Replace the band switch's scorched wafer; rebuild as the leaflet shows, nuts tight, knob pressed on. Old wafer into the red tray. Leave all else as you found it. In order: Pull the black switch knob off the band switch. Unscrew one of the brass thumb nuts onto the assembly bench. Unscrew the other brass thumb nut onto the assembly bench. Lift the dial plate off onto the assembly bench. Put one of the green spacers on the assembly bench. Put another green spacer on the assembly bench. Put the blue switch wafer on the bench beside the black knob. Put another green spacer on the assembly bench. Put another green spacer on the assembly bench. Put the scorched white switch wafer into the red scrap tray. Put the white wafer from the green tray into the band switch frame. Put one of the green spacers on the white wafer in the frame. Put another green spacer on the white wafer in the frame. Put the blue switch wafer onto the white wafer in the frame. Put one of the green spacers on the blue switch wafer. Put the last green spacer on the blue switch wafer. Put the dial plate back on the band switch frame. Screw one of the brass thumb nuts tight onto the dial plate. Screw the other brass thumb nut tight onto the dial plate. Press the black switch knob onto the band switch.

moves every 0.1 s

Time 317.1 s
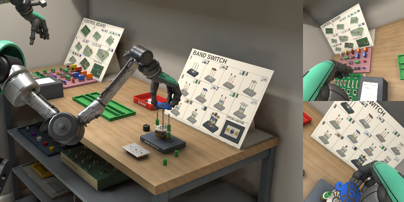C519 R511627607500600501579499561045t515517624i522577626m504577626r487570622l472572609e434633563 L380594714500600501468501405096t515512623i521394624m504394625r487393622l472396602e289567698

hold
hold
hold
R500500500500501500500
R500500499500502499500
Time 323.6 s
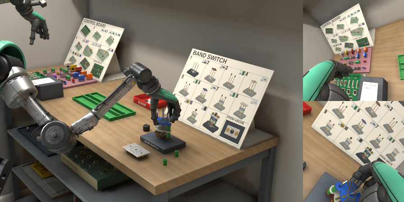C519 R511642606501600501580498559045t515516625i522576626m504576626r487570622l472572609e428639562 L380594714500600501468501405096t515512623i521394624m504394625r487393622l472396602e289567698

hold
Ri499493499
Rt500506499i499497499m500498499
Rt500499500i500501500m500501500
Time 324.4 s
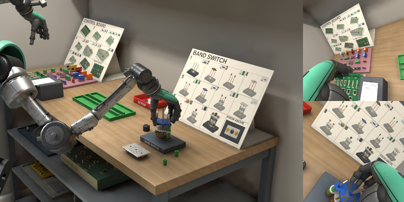C519 R511642606501600501580498559050t515514625i521579625m504578625r487572622l472574609e428639562 L380594714500600501468501405096t515512623i521394624m504394625r487393622l472396602e289567698

Ri500502500
Rt500500499i500501500m500501500r500507500l500507500
R499493500t500496500i500505500m500505500r500512500l501510500
R499484500m500505500l501507500
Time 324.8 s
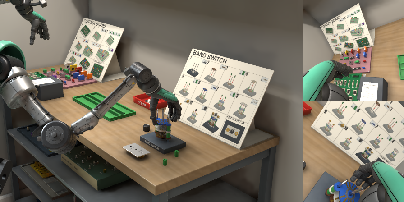C519 R511641606501600501580499559054t515512624i522581625m504581626r487579622l472582610e428639562 L380594714500600501468501405096t515512623i521394624m504394625r487393622l472396602e289567698

R500473500
R500467500t500502500i499500500m500499500r500499500l500502500
R500468493t500508500i499493500m500492500r500492500l500495500
R500475482t500512500i500488500m500488500r500488500l500489500
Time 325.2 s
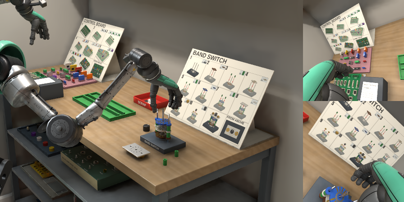C519 R511628604501600501580498559053t515513625i521581626m504580626r487581622l473583610e433634563 L380594714500600501468501405096t515512623i521394624m504394625r487393622l472396602e289567698

R501486466t500511500i500488500m500488500r500488500l500490500
R501497451499500500500t500511500i500488500m500487500r500488500l500491499
R501505442t500510500i500494500m500494500r500494500l500491500
R501509440499499500500t500504500i500494500m500494500r500494500l500496500
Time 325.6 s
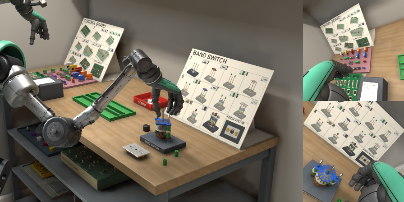C519 R512627587501600501580498559029t515524625i521569626m504567626r487569622l473571609e432634560 L380594714500600501468501405096t515512623i521394624m504394625r487393622l472396602e289567698

R500517448499499501500t500505500i500496500l500496500e489503488
R500527459t500503499i500496499m500497499
R500536474t500509498i500495499m500497499
R500542487t500501500i500499500m500499500
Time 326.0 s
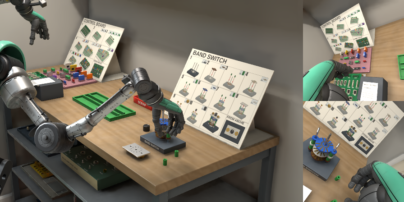C519 R512639569500600501580499560017t515532624i521563625m504564625r487565622l473568609e426637557 L380594714500600501468501405096t515512623i521394624m504394625r487393622l472396602e289567698

R500538496
R500529500
R500516501i500501500m500501500
R500507500
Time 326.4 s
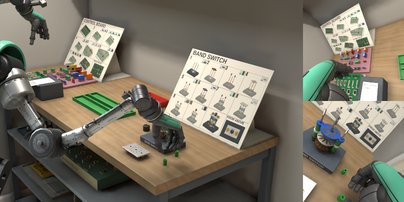C519 R512650569500600500580500560020t515529625i521564625m504564625r487565622l473568609e422642557 L380594714500600501468501405096t515512623i521394624m504394625r487393622l472396602e289567698

hold
hold
R500500500
R500506501
R499514501
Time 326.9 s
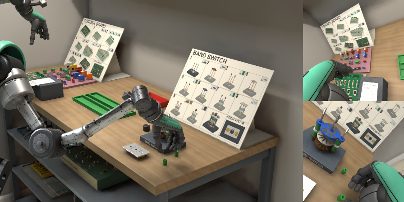C519 R512651569500600500580500560020t515529625i521564625m504565625r487565622l473568609e421643557 L380594714500600501468501405096t515512623i521394624m504394625r487393622l472396602e289567698

R499520500
R500523500500499500500t500504500i500498500m500497500r500496500l500497500
R500519500t500506500i500495500m500495500r500494500l500495500
R500513500t500506500m500495500r500494500
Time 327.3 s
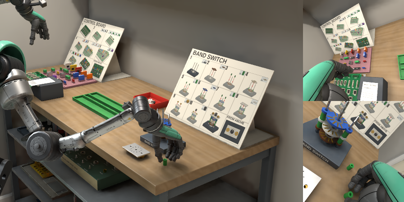C519 R512660569500600500579500561016t515532625i521563625m504562625r487562622l473565609e418645558 L380594714500600501468501405096t515512623i521394624m504394625r487393622l472396602e289567698

R500506500t500506500i500495500m500495500r500494500l500495500
Rt500505500i500495500m500495500r500494500l500495500
Rt500505500i500495500m500495500r500494500l500495500
Rt500501500i500498500m500494500r500494499l500495500
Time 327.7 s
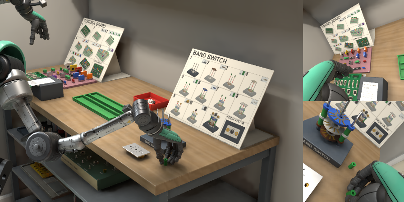C519 R512661569500600500579500561006t515536625i521558626m504557626r487555622l473559609e418646558 L380594714500600501468501405096t515512623i521394624m504394625r487393622l472396602e289567698

Rt500506498i500498499m500499499r500497499l500495500
Rt501511496i500496498m500499498
Rt501515495i499495498
Rt501512496i499494498m501497498
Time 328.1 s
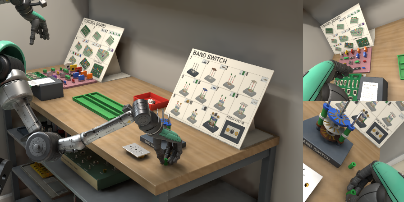C519 R512661569500600500579500561004t515539624i521558626m503558625r487552621l472554609e418646558 L380594714500600501468501405096t515512623i521394624m504394625r487393622l472396602e289567698

R499498500i499493497m501495498l500499500
R499491500i500492497r500499500
R500481500
R500471500
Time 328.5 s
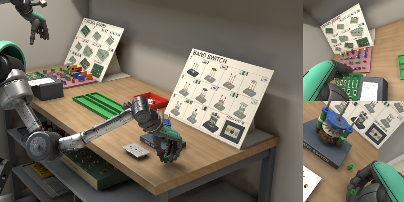C519 R512658569500600500579500561003t515539624i522557625m504557625r487551621l472553609e419645558 L380594714500600501468501405096t515512623i521394624m504394625r487393622l472396602e289567698

R500464500
R500456500500499500500
R500449501500498500500
R499447508500498500500
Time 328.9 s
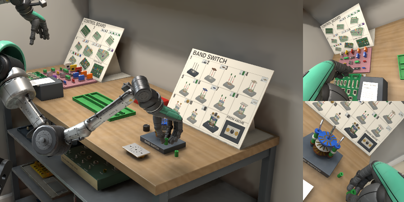C519 R512640569501600500578499562003t516539624i522557625m504557625r487551621l472553609e425638557 L380594714500600501468501405096t515512623i521394624m504394625r487393622l472396602e289567698

R498451517500497501500
R496464532500496501500
R494480546500495500500
R493493554500494500500
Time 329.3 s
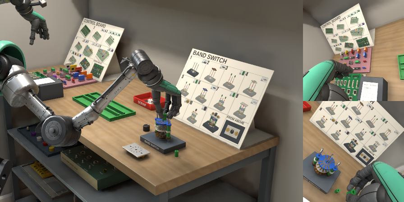C519 R510625581500600500575500566003t516539624i522557625m504557625r487551621l472553609e432632559 L380594714500600501468501405096t515512623i521394624m504394625r487393622l472396602e289567698

R493498555500494500500
R493500554500495500500
R493501552501495500500e506497506
R494502543501496501500
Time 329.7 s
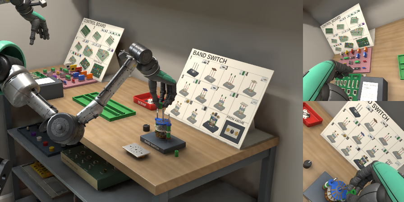C519 R507624604500600499570500572003t516539624i522557625m504557625r487551621l472553609e434632562 L380594714500600501468501405096t515512623i521394624m504394625r487393622l472396602e289567698

R496504531501497500500
R498509517
R499511508
R499508502
